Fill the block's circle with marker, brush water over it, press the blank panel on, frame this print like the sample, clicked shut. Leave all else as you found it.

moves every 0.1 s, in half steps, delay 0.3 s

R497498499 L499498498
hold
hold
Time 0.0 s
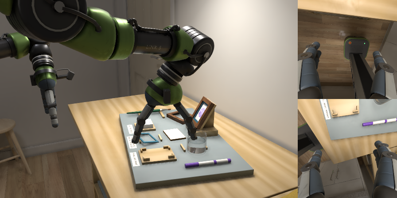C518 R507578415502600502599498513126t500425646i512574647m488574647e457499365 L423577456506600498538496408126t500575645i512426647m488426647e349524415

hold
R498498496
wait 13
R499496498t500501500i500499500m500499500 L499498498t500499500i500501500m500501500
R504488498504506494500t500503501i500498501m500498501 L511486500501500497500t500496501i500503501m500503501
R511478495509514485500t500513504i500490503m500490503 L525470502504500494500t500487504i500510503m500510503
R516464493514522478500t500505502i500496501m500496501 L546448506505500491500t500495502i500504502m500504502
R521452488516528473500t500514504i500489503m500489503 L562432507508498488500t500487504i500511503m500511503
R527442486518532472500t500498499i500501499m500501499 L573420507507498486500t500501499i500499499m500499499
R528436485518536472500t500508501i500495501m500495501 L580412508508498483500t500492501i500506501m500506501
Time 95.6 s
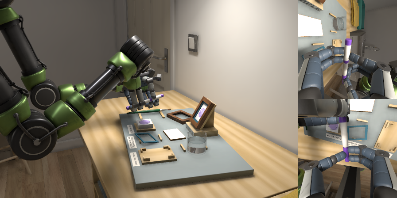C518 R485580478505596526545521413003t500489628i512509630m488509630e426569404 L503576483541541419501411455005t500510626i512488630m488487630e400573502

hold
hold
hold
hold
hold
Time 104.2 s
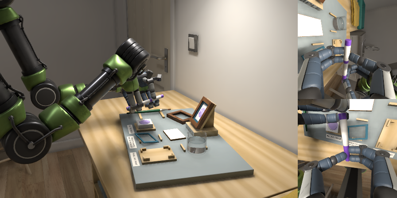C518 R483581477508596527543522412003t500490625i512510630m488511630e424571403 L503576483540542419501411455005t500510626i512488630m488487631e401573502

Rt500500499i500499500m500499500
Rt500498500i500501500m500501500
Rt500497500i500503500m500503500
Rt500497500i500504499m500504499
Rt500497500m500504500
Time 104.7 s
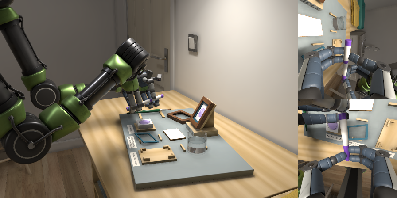C518 R483581477508596527543522412004t500490626i512511631m488511630e424571403 L503576483540542419501411455005t500510626i512488630m488487631e401573502

Rt500497500m500503500
hold
Rt500499500
Ri500502501m500501500
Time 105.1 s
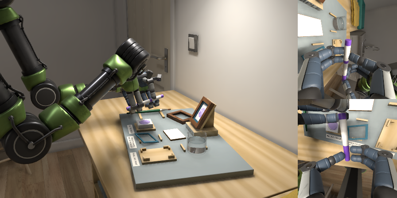C518 R483581477508596527543522412011t500486626i512514630m488515630e424571403 L503576483540542419501411455005t500510626i512488630m488487631e401573502

Rt500499502m500501500
Rt500498502m500501500
Rt500498503m500501500
Rt500498502i500501500
R499500498 Lt500483488i500518488
R499502498
R500506500502502499500
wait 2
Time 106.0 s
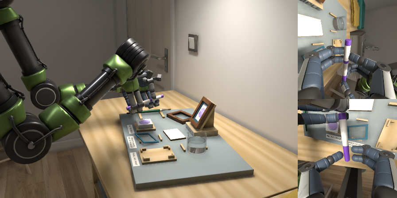C518 R483581477508596527543522412018t500482629i512517631m488517630e424571403 L503576483540542419501411455005t500510626i512488630m488487631e401573502

hold
hold
Rt500505500i500495500m500495500
hold
Ri500495500
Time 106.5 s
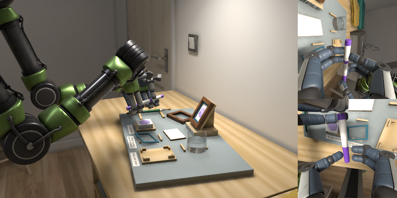C518 R484582478508596528542522412018t500482629i512517631m488517630e423571402 L503576483540542419501411455005t500510626i512488630m488487631e401573502

Ri500495500m500495500
Rt500499500i500495500m500501500
Rt500505497i500497498m500497498
Rt500514491i500492494m500491494
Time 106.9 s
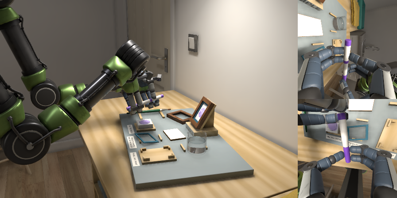C518 R484582478508596528542522412010t500486630i512513631m488513631e423571402 L503576483540542419501411455005t500510626i512488630m488487631e401573502

Rt500521484i500486490m500485491 Lm500518488
Rt500520484i500484490m500484491
hold
Rt500518487m500484491
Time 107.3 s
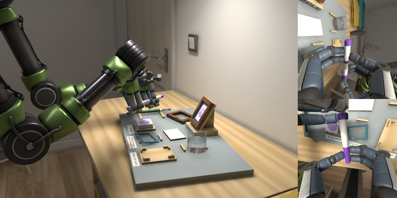C518 R484582478508596528542522412006t500488628i512511630m488512629e423571402 L503576483540542419501411455005t500510626i512488630m488488631e401573502

Rt500517488
Ri500484490
hold
Rt500513492i500487493m500488494
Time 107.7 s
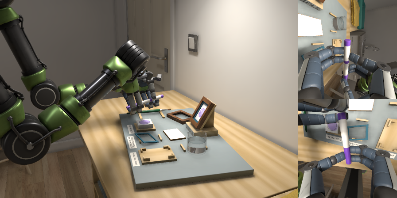C518 R484582478508596528542522412004t500490626i512511630m488511629e423571402 L503576483540542419501411455005t500510626i512488630m488488631e401573502

Rt500505497i500495498m500495498
Rt500499500i500501500m500501500
Rt500498500i500502500m500502500
Rt500498499i500503499m500503499
Rt500498499i500503499m500503499
hold
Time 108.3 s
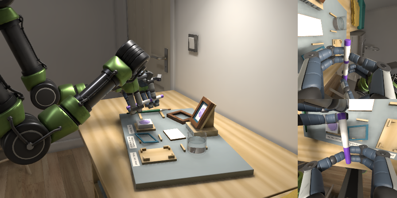C518 R484582478508596528542522412007t500488627i512511630m488512630e423571402 L503576483540542419501411455005t500510626i512488630m488488631e401573502

Rm500501500
hold
hold
R498496496498496501500
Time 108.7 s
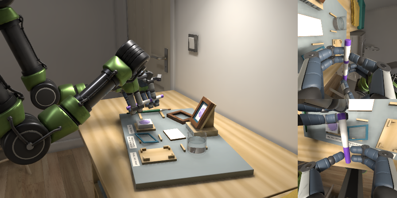C518 R484582478508596528542522412013t500485627i512515629m488515629e423571402 L503576483540542419501411455005t500510626i512488630m488488631e401573502

R499494494498494501500
R499494494498494501500
R500496496
hold
hold
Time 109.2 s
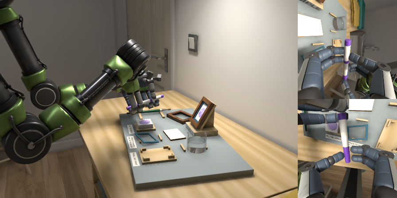C518 R484582477507596527544522413014t500485627i512515629m488516629e424571402 L503576483540542419501411455005t500510626i512488630m488488631e401573502

Rt500496502i500496501m500497501 Lt500486492i500516490m500515490
Rt500496503 Lt500489494i500513492m500513492
Ri500496501m500497501 Lt500490496i500512493m500511493
Ri500495500m500496500 Lt500491496i500511494
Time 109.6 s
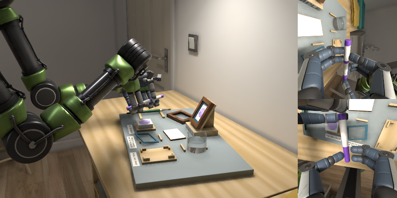C518 R484581477507596527545521413014t500484627i512515629m488516629e424570403 L503576483541542419501411455005t500510626i512488630m488488631e401573502

Ri500495500m500496500 Lt500492496i500510494m500510494
Ri500495500m500496500 Lm500509494
Ri500495500m500496501 Li500509495m500508495
Ri500501500m500496501 Lt500492496i500508495
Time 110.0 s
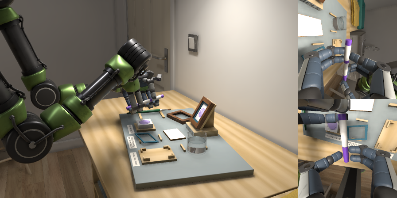C518 R484581477507596527545521413013t500481630i512510631m488512630e424570403 L503576483540542419501411455006t500511628i512488631m488488631e401573502

Rm500495500
Rt500503498i500497498m500499499 Lm500508496
Rt500507496i500494497m500498497
Rt500510494i500491496m500496496
